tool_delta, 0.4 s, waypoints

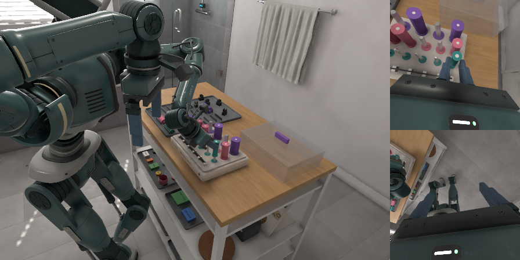R -89 283 463, 0 100 0, -18 0 -98, 110. L 90 535 750, 61 71 36, 50 0 -86, 20. Base. Camera 662, 2 53 85, 100 -5 0

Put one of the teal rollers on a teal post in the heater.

R500500500 L481500518500501500480 B500500500
